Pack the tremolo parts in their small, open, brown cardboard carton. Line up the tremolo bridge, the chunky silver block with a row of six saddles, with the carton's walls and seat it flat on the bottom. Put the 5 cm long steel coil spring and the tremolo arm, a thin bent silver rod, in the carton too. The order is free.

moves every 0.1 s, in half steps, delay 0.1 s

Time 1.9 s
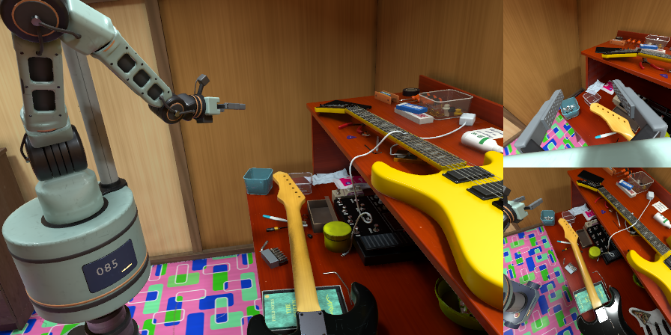C524 R481572538565528570576482437080e405488439

hold
R503508496497502504500
R506522487495504507500
R512542476492506515500
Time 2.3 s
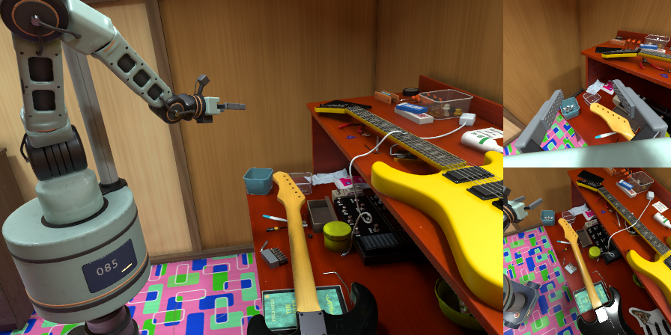C524 R481572537565529570576482437080e405488439

R518562464487510520500
R523582453484514528500
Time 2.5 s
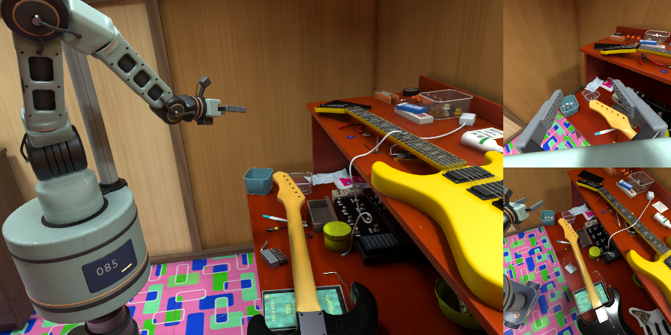C524 R482576535565534568575484436080e406489439

R527596443479516533500e524498526
R528606436478518537500e530500531
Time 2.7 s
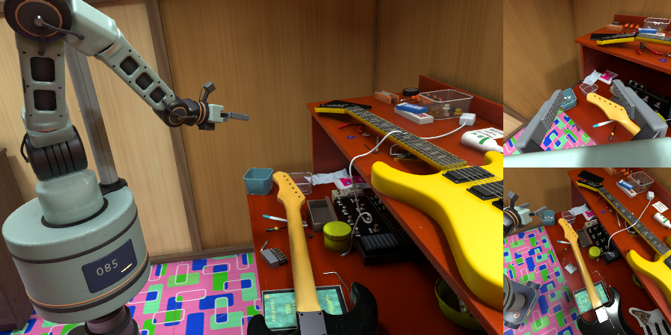C524 R484583532565542564574486434080e408489441

R529608432476518539500e535502536
R527610429476518539500e539504538
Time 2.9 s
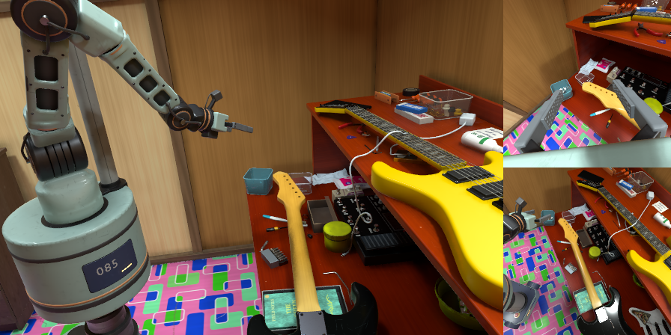C524 R486589528563549560573489432080e409489442

R523610429476518539500
R521608426476518539500
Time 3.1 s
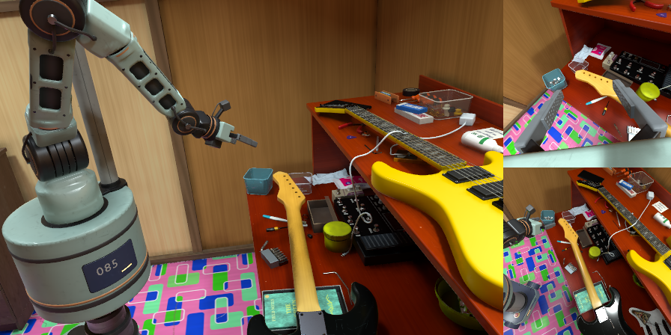C524 R488598522560560553570492429080e413489445

R520608424476518539497
R520606424477518541500
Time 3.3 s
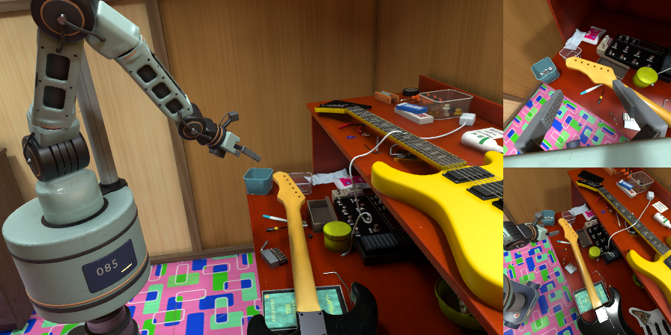C524 R491609515554571544566496425080e419491449

R518606422477518541496
R518604422477518541500
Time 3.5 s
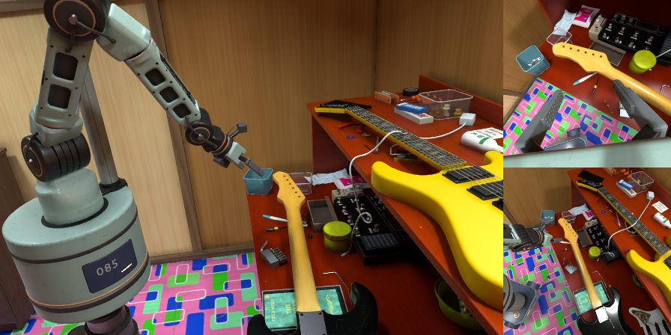C524 R492616510550578539564498423077e421492451

R516602422476518539500
R516602422476518539500
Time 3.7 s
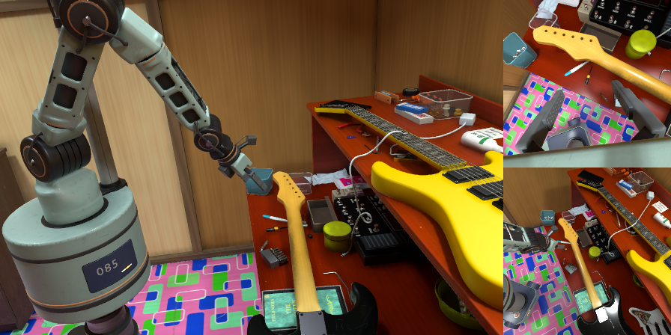C524 R494627503540587530559501420076e429495458

R514600421476518539500
R514600421476518539500
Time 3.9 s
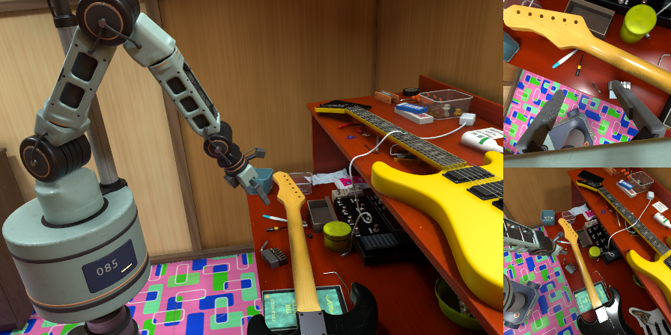C524 R495633498534591525556502417076e432497461

R514598423476518539500e576564568
R511590427476518537500e573568566
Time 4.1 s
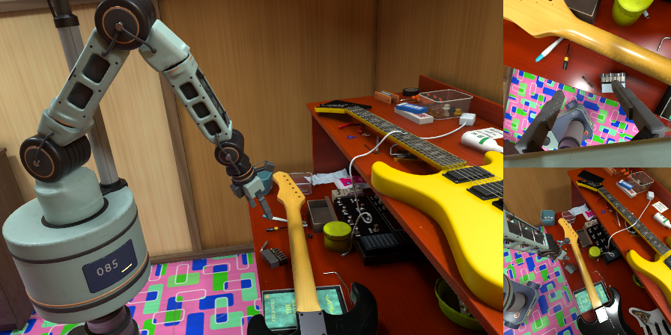C524 R496641491524595518552503415076e438501466

R508580434477516533500e567568565
R506566446480512527500e556562557
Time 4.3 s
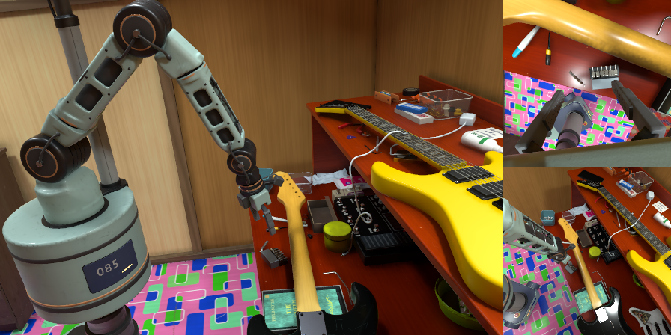C524 R497650484512599509546502411076e447509473

R506552458484510522500e544554543
R504536472490506515500e528538527
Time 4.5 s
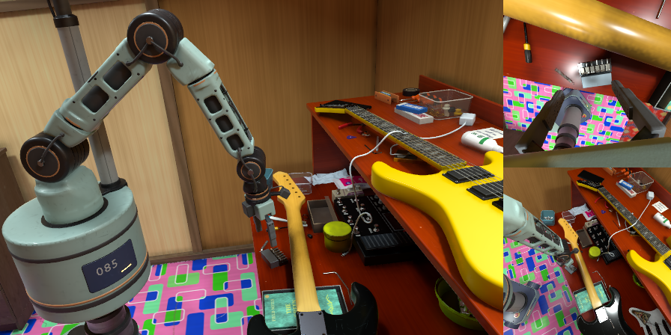C524 R498655480506600504543501410076e449511476

R502518486e516522515
Re507510507
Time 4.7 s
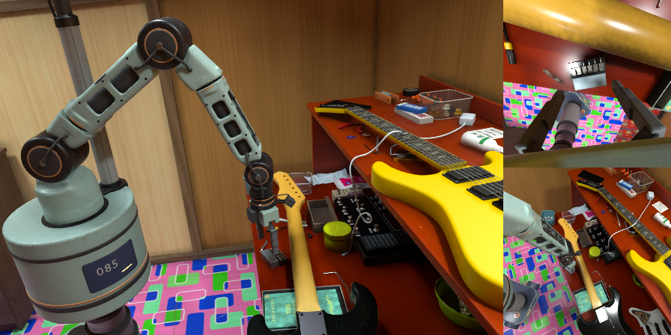C524 R498658477501600501541500409076e452515478

hold
hold
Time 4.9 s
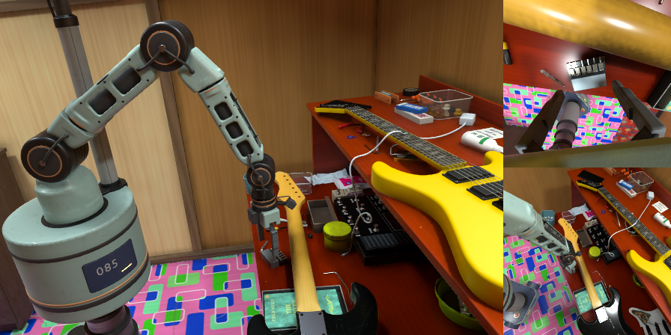C524 R498659478500600500541500409076e453516479

R500500498
R501502496
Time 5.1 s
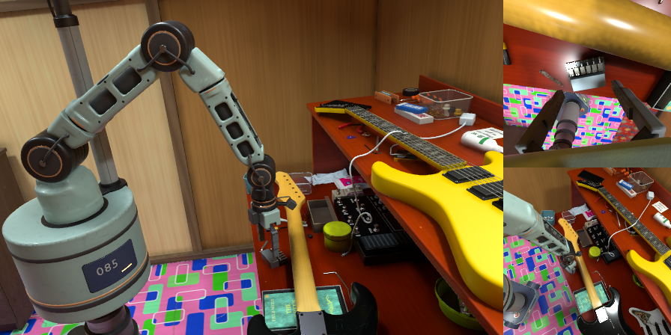C524 R498659477500600500541500409076e453516479

R501514496
R500526498
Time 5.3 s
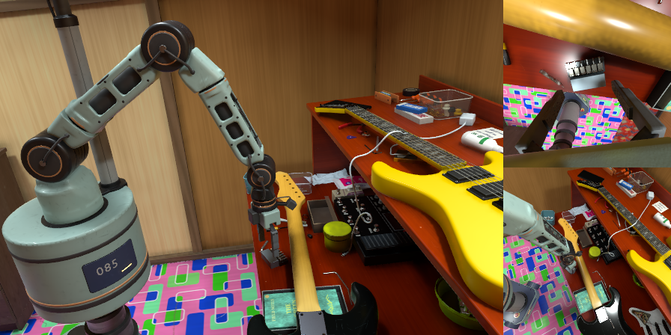C524 R498660477500600500541500409076e453517479

R498538502
R500544502
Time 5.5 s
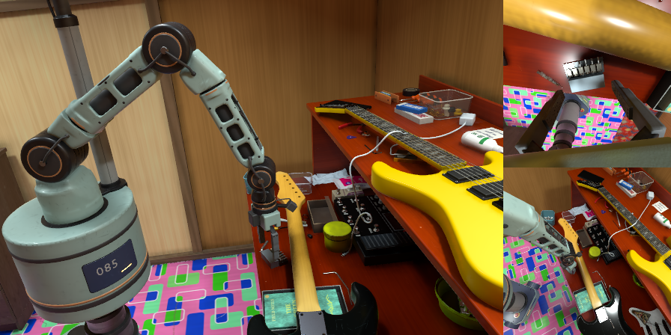C524 R498662477500600500541500409076e454519479

R498538502
R498528500
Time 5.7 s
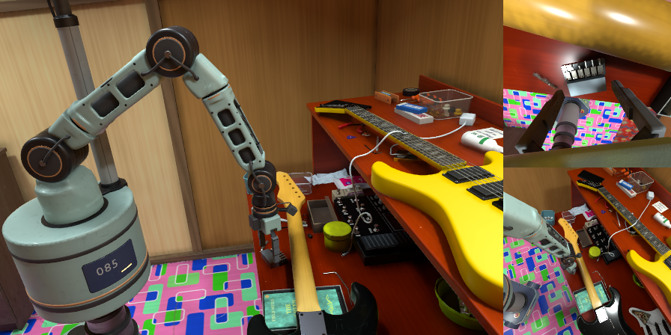C524 R498665477500600500541500409076e455520479

R498516500
hold
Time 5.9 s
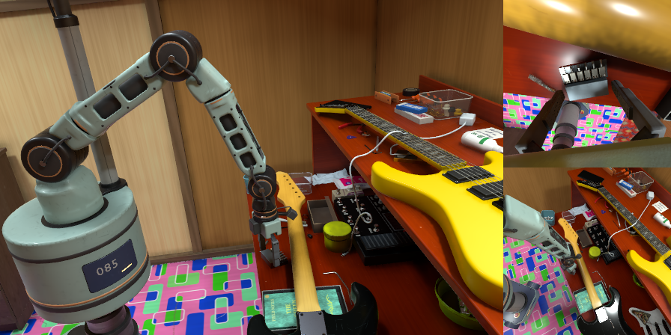C524 R498667477500600500541500409076e457522479

hold
R500500500500500500460
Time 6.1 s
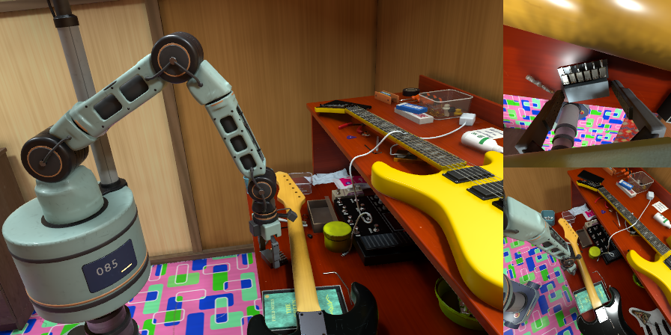C524 R498668477500600500541500409076e457523479

R500500500500500500460
R500500500500500500460
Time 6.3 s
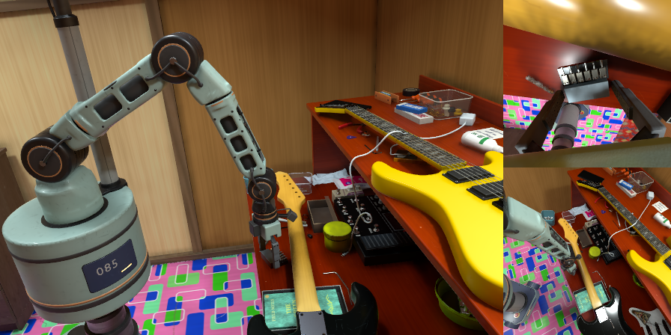C524 R498668477500600500541500409076e457523479

hold
R500498502500500500460
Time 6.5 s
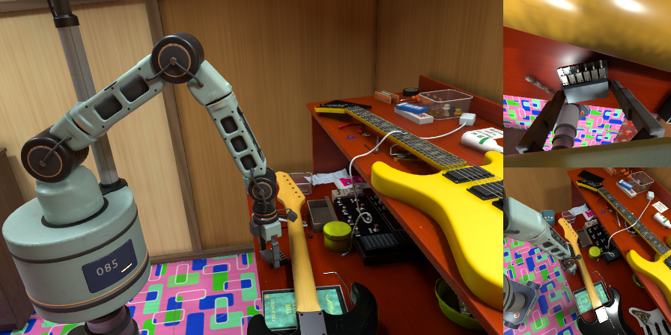C524 R498669477500600500541500409063e457523479

R500498500500500500490
R500498500500500500490
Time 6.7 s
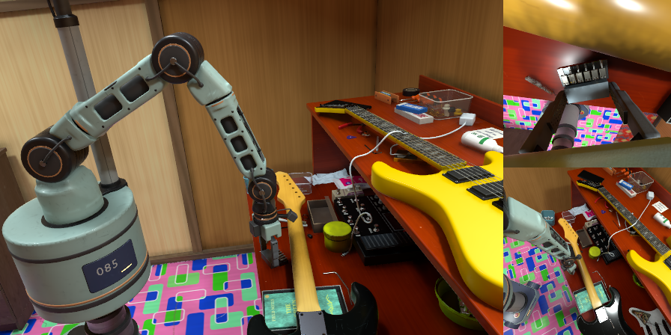C524 R498669477500600500541500409064e457523479

R500498500500500500490
hold
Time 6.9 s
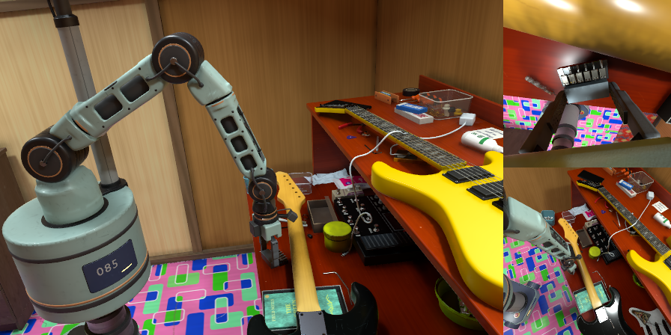C524 R498669477500600500541500409064e457523479

hold
R498498502
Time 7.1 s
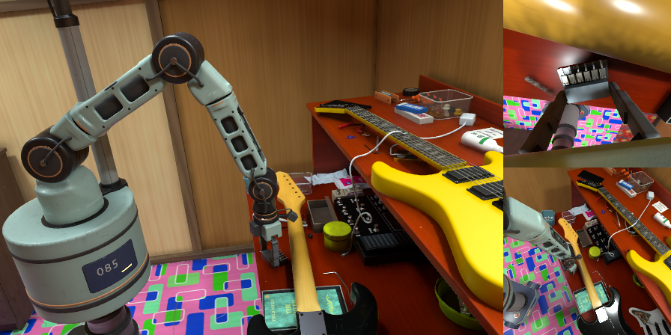C524 R499669476500600500541500409064e458523479

R495498505
R495498503
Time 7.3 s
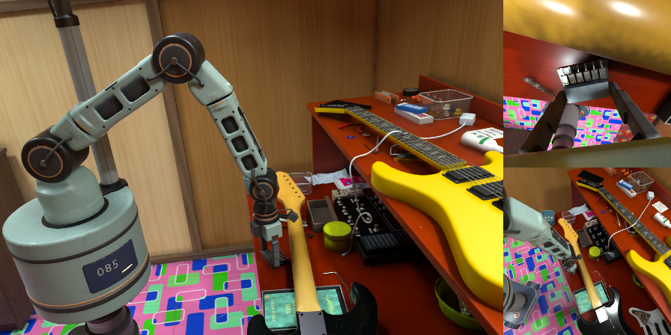C524 R499669477500600500541500409064e457523479

R498498498
R501498496
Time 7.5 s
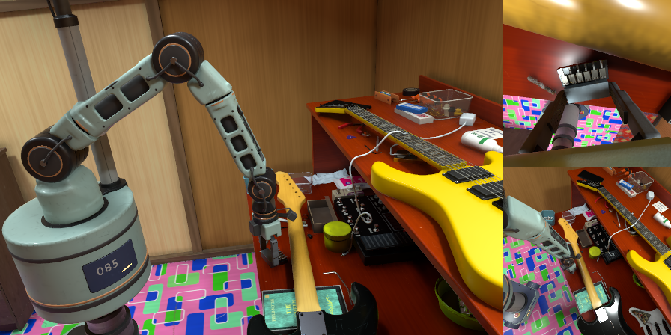C524 R498669478500600500541500409064e457523480

R501498496
hold
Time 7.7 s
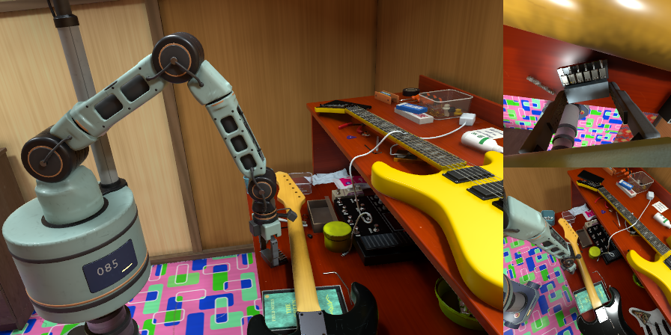C524 R498669477500600500541500409064e457523479

R500498500
R502498502
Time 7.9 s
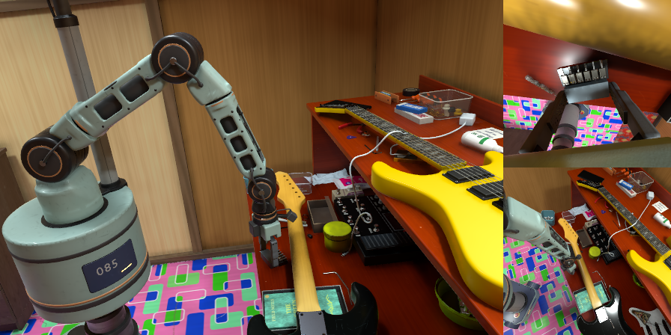C524 R498669477500600500540500409064e457523479

R500494502
R493480503500502500500
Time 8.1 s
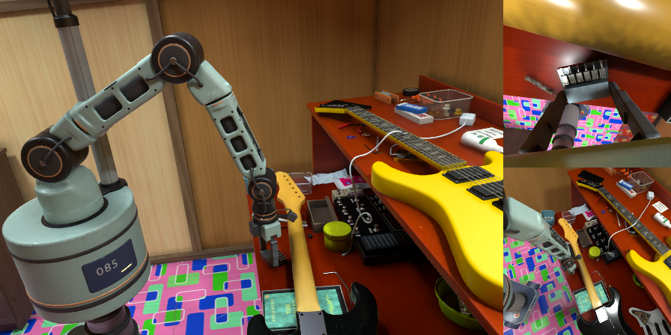C524 R498669477500600500541500409064e457523479

R487460504500506498500
R481432507501510496500e461440516
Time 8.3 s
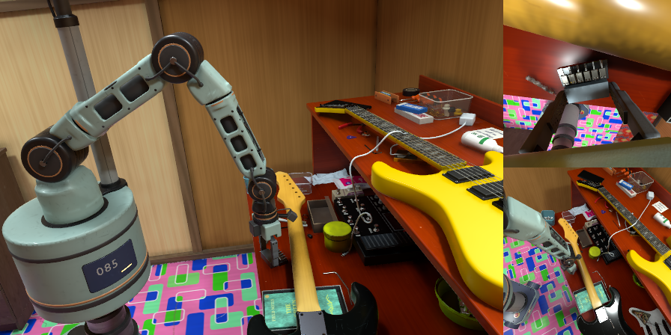C524 R498668477500600500541500409064e457523479

R478410509501514494500e449424518
R488400512501516492500e440420519
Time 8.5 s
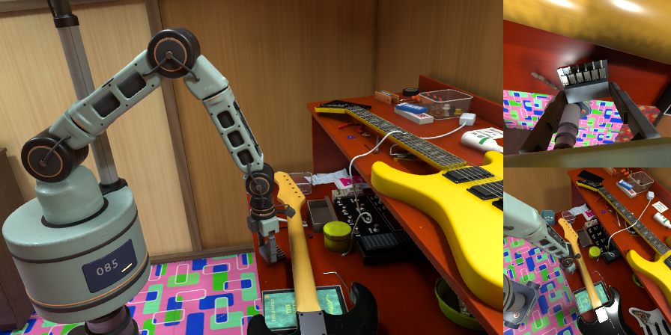C524 R497664477501600500538500408064e454519480

R503398517502516488500e439426525
R529408523502516484500e449442531
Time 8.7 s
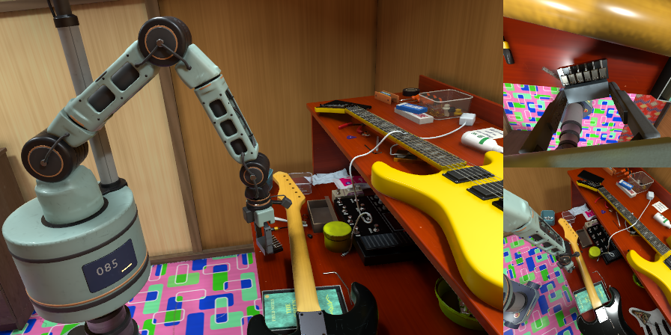C524 R495656478503600500534499406064e450512482

R552420528505516481500e461458530
R582432535506516477500e476478537
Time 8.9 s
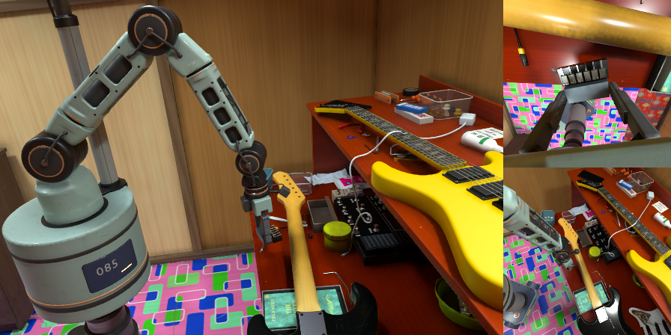C524 R498647480508600501529498404064e444505486

R605446542506516477500
R622462551505518479500
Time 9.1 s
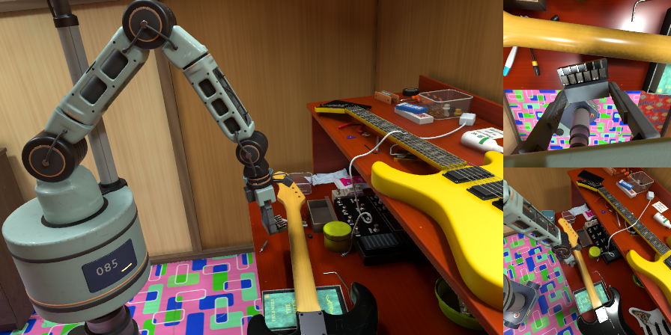C524 R504642483514599502525498403064e443504489

R629480558505518483500e528540557
R625502566506518489500e540562567
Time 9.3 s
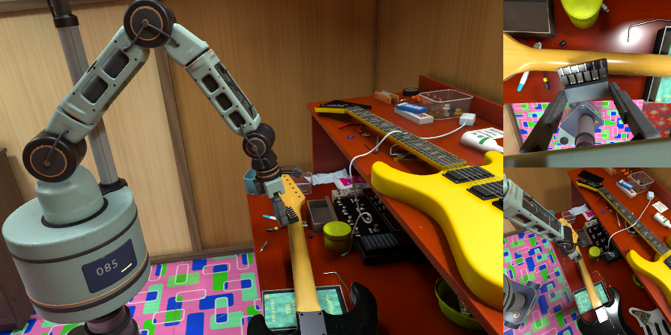C524 R514639487520598502520498402064e444507493

R616522575505516495500e546582582
R600540584506516503500e548602596
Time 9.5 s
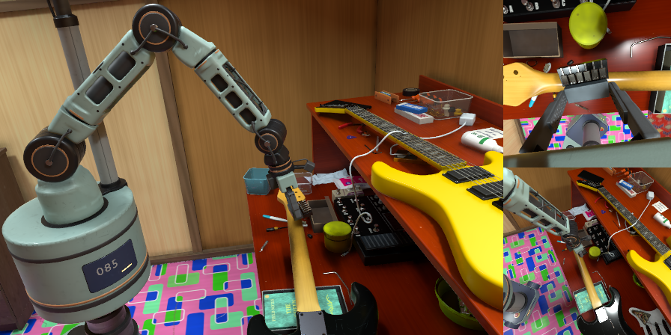C524 R522639491522598502516499401064e446509495

R582550596502514510500e544616606
R561554606501514518500e535624613
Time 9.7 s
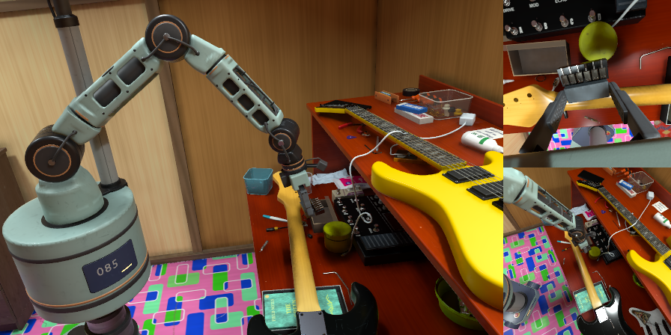C524 R531642497522598503511501401064e450517503

R541554614498512524500e529628602
R522550607498512526500e521624590
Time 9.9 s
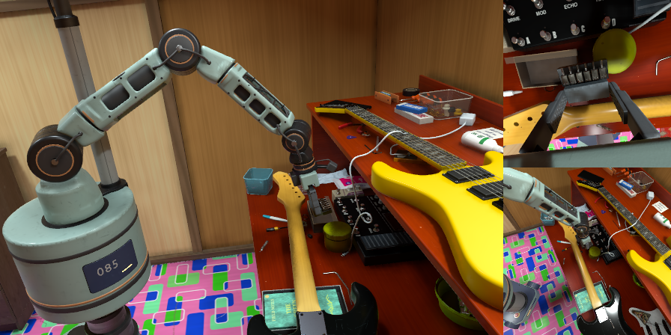C524 R538647507516599503506502400064e455532515

R508544592496510526500e514612569
R498538566497508520500e508592554
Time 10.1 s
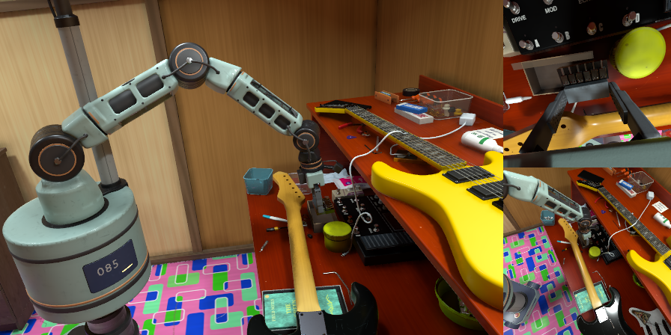C524 R540652515508600502503501400064e457542522

R493530545498504514500e502572541
R496520526
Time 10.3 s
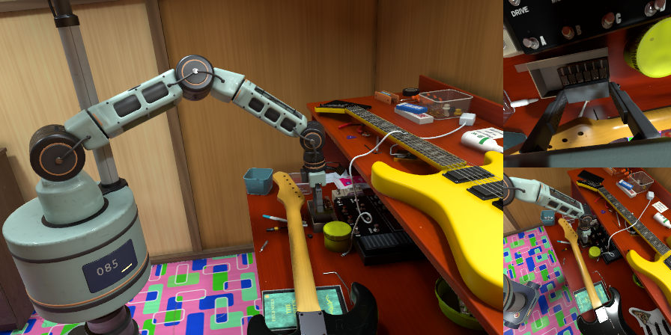C524 R540655520502600500500500400064e457548525

hold
hold
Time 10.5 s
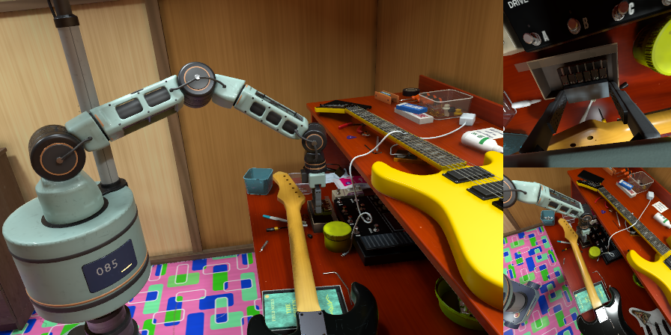C524 R540657522500600500500500400064e457551527

hold
R500498500
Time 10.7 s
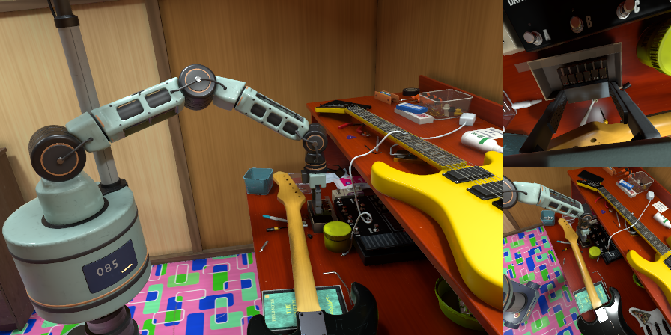C524 R539657523500600500500500400064e457551527

R503498494
R501506496
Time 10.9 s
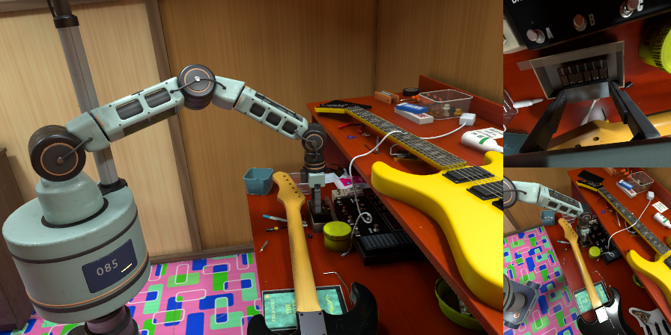C524 R539657523500600500500500400064e457551527

R501520496
R500536498
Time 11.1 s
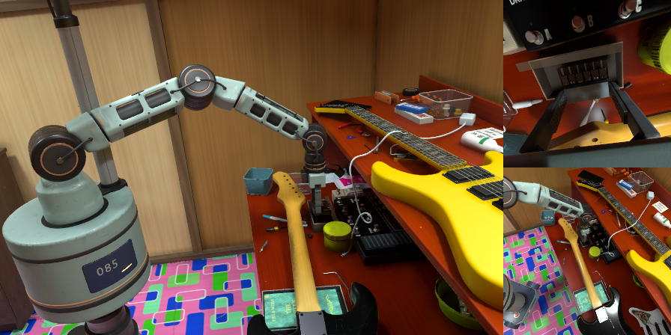C524 R540658523500600500500500400064e457552527

R500546500
R498544500
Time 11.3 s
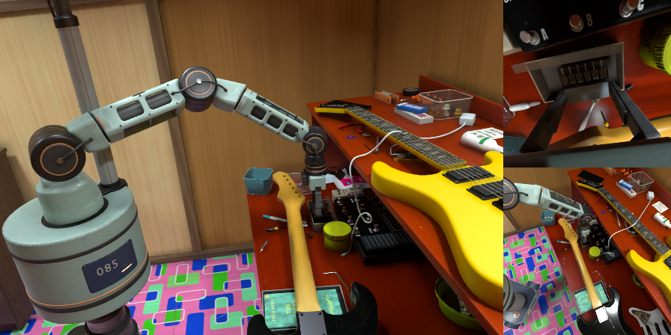C524 R540660523500600500500500400064e457553527

R498538502
R498526502
